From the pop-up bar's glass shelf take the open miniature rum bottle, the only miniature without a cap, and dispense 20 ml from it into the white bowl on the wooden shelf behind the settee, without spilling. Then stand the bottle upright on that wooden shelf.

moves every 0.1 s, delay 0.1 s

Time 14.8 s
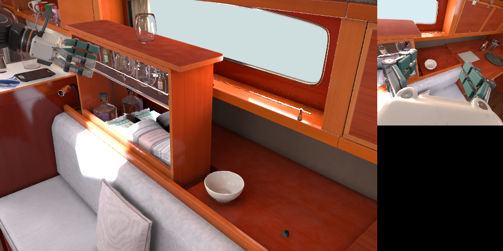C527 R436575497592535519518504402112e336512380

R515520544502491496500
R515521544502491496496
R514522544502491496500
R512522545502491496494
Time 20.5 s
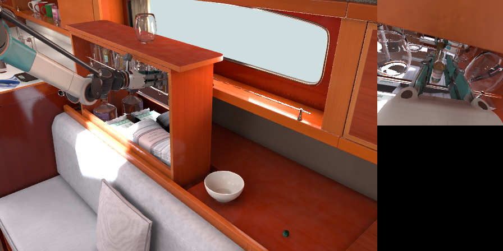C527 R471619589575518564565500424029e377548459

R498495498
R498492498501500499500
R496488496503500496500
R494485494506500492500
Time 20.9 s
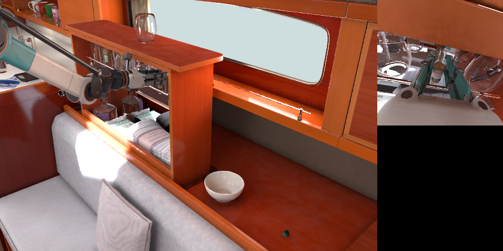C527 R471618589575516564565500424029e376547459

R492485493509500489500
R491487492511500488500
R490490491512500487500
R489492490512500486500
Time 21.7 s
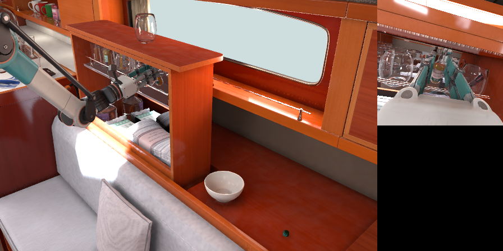C527 R463610582572469561565500424029e378556466

R485497487511500487500
R481497484509500489500
R477498481505500494500
R476500479500500500500
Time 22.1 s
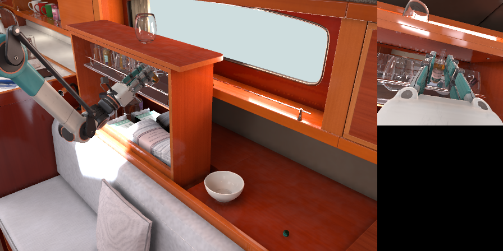C527 R456610576565448556565500424029e379561469

R478499480495501506500
R483496484491501511500
R487495488489500513500
R490495489489500513500
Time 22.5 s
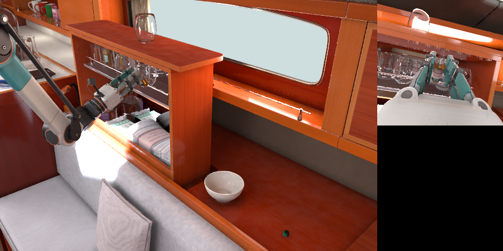C527 R447610569570461560565500424029e372548462

R494495489489500513500
R495495489488500513500
R496495488488500513500
R496496486489500513500
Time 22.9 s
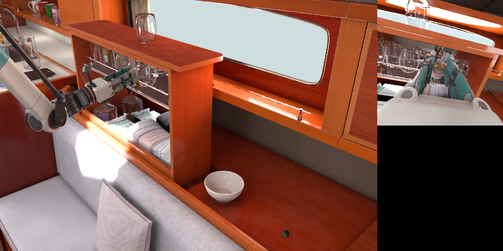C527 R445608564576491564565500424029e365534449

R497498484490500513500
R498499483490500512500
R498498486492500509500
R499498490495500506500
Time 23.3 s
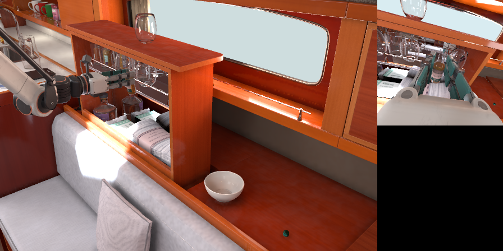C527 R443608557576513564565500424029e361525437

R499499494497500504500
R500499497
hold
hold
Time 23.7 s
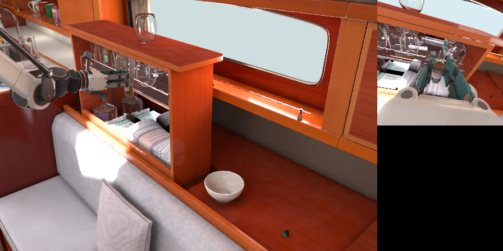C527 R444608556575518564565500424029e360524434

hold
hold
hold
R500499498
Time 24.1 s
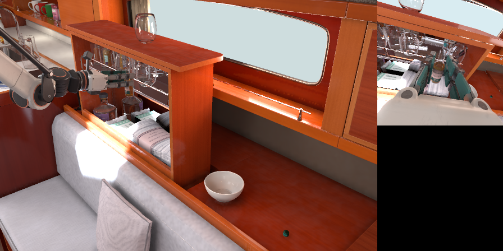C527 R444608556575518564565500424029e360524435

hold
R500498499
R500498499
hold
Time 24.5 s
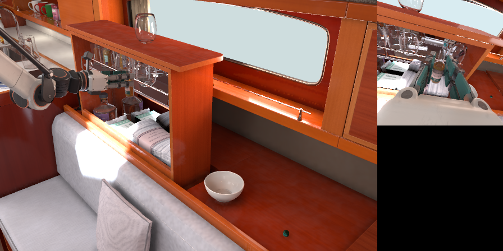C527 R444608556575518564565500424029e360524435

R500499498
R501501495
R504505490
R510512482500501500500
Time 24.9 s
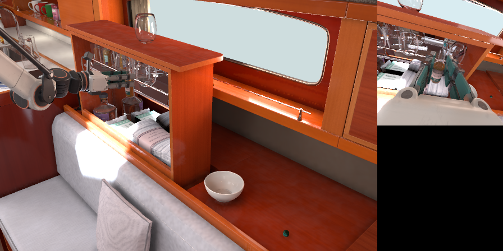C527 R444609555575518564565500424029e361524435

R516518475500502500500
R521523470500503500500
R525526467500503500500
R527528468500503500500
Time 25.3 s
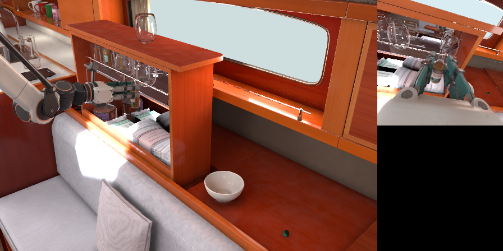C527 R452619543577517562562500422029e367527437

R528529469500503501500
R530529472501504502500
R531528473502504503500
R532529476506505505500
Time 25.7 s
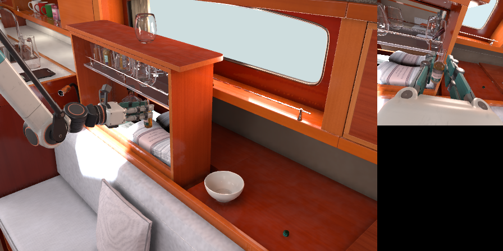C527 R466632530580517558559502419029e379534441

R533529478509505507500
R534529482511505509500
R534527484513506509500
R532525487513506509500
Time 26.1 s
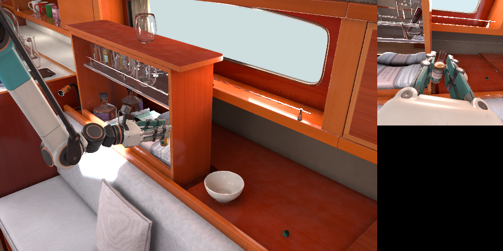C527 R481646521582517555551521417029e393545445

R530524491513506509500
R530523493514506509500
R530522495514506509500
R529521499514505509500
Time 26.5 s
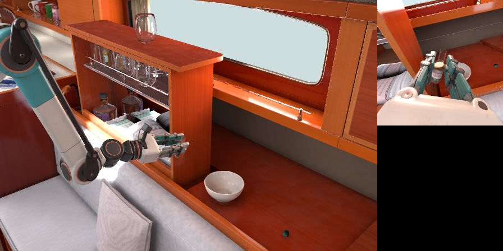C527 R496658518584517551540545420029e403556448

R529520501514505509500
R531520504514505509500
R532521506514506508500
R534522511514506508500
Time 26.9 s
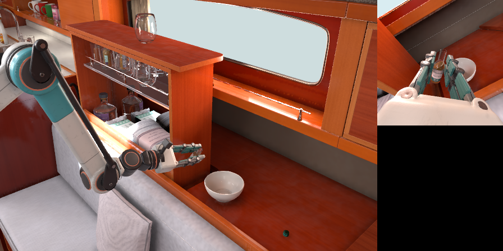C527 R510668519586517548526567430029e411569450

R534522515513505507500
R531519517511505506500
R526515517509504505500
R517510513505503503500
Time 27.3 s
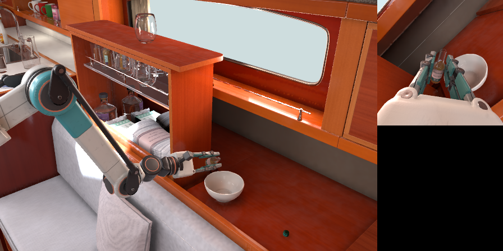C527 R527679527588518544512582444029e416583453

R509504508503501501500
R503500504
R500498500500500500500
hold
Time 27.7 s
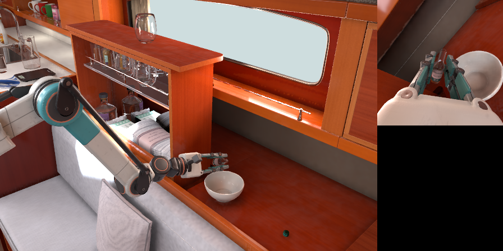C527 R530681529588517544511583446029e416586453

hold
hold
hold
R498498500
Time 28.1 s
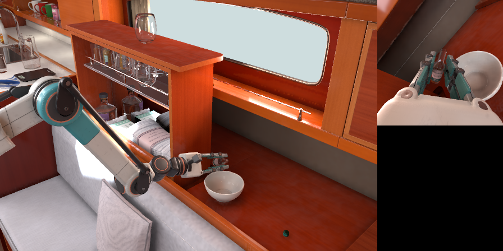C527 R530681529588518544510583445029e416586453

hold
hold
hold
hold
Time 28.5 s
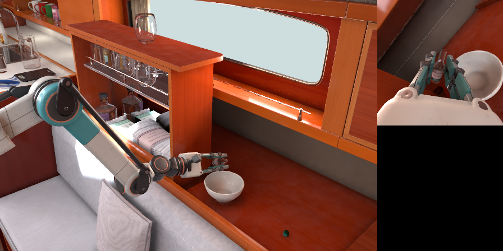C527 R529681530588518544510583445029e416586454

hold
hold
hold
R498498500502501500500
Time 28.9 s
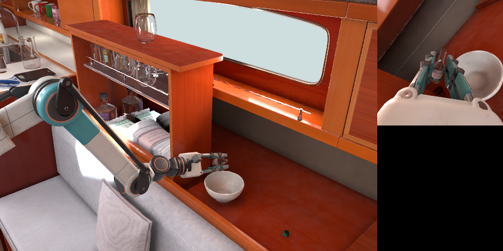C527 R529681530588518544510583445029e416586454

R497500501504501502500
R496503502509502505500
R496506502514503507500
R497507502516503508500
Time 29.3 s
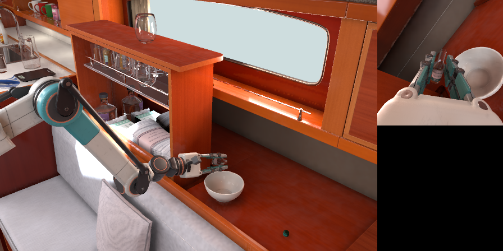C527 R528682531588518543505589454029e416588455

R498507501516503508500
R498506500516503508500
R499505500516503508500
R500504501516503508500
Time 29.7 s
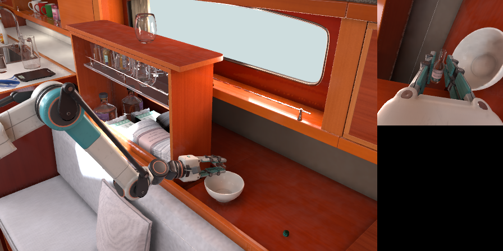C527 R528686531588518544492597478029e416591456

R500503500515503507500
R499500499511502505500
R499497499506501503500
hold
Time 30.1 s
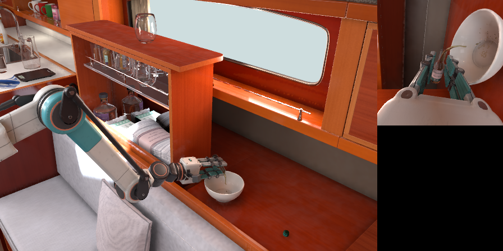C527 R528688532588517544482598497029e417593456

hold
hold
hold
hold
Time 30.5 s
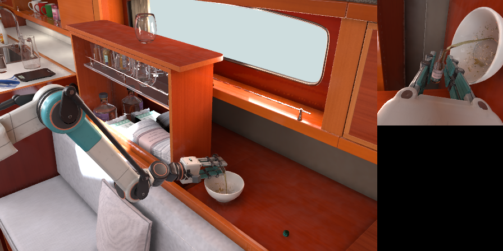C527 R528688532588518544481598498029e417592456

hold
hold
hold
R498497499494499496500
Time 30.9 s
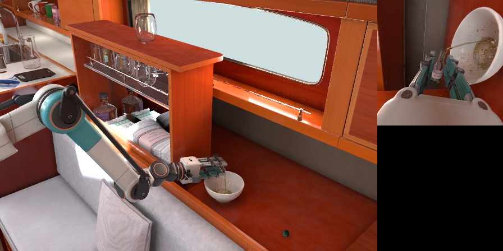C527 R528688532588518544481598498029e417592456

R498496499487498493500
R498494498484497492500
R499492498484497492500
R499490497484497492500
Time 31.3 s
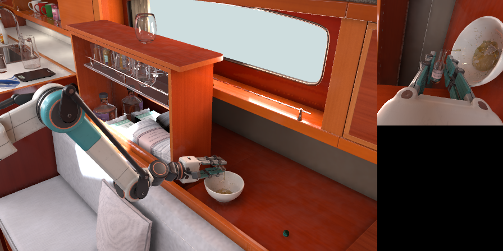C527 R528686532588518543491597478029e416591456

R499489497484497492500
R499489497485497492500
R499489497486497492500
R499491497488497493500
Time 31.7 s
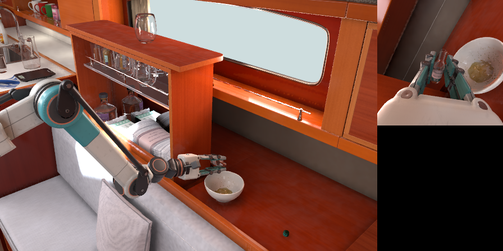C527 R528682531588518543504589455029e416587455

R500493497491498495500
hold
R499497499
R498498499500500500500
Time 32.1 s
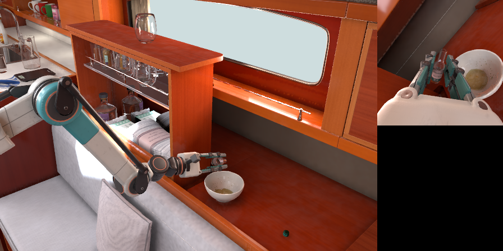C527 R528681530588517543510583446029e416586454

hold
hold
hold
hold
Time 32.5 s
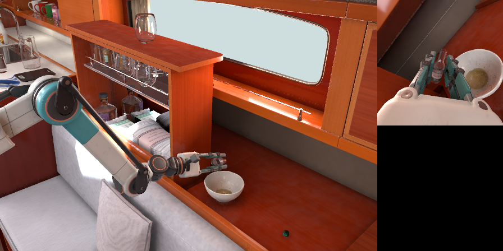C527 R528681530588518543510583445029e416586454

hold
hold
hold
hold
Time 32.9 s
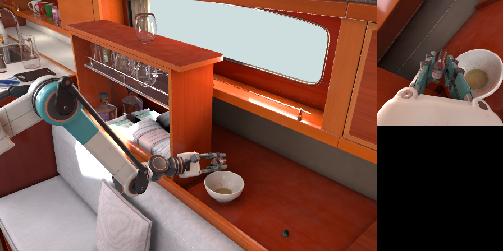C527 R528681530588518543510583446029e416586454

hold
R500496497498500499500
R501495494496500498500
R502494489493500497500
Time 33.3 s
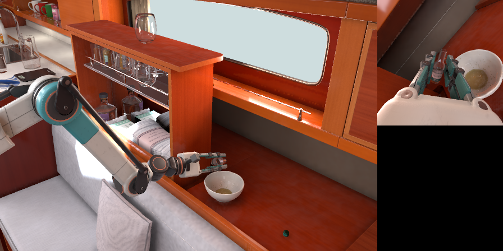C527 R528680529588518543511582444029e416585454

R503493485489499495500
R505492481486499494500
R507491477485500494500
R507491475484500494500
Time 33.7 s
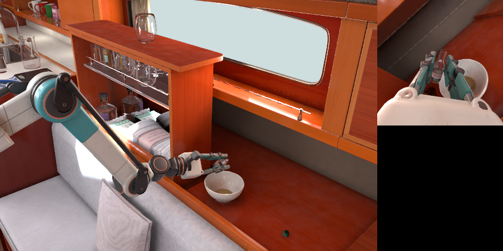C527 R530678522589519541517569430029e417581450

R507491475484500493500
R507492474484500493500
R508493472484500493500
R508495472485500493500
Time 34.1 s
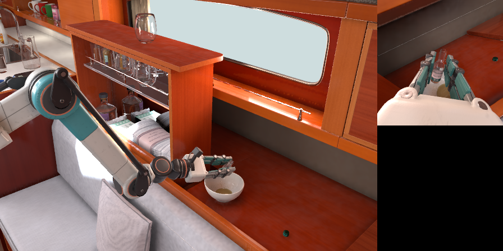C527 R534675511591520536523547415029e419577446

R508497471485500493500
R508499471484500493500
R509502470484500494500
R509508470484500494500
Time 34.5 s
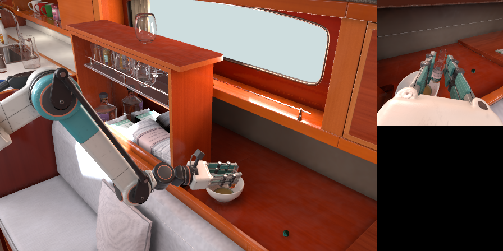C527 R538675498593519532527522406029e422577441

R508515470485500494500
R507523473489500495500
R506530478494500498500
R504532486497500499500
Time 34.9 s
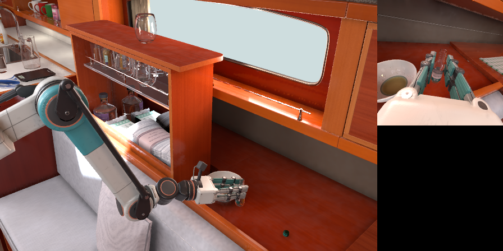C527 R542684486594517528528502404029e427586437

R501529493
R500520496
R499511498
R498504499
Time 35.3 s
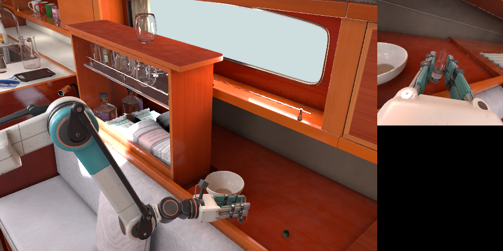C527 R543696483594517528528500404029e430595437

hold
hold
hold
hold
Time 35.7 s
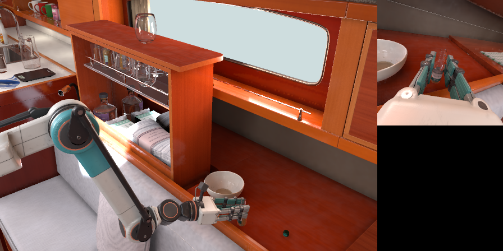C527 R543697483594517528528500404029e430595437

R499500499
R499502499
R499503499
R499503499
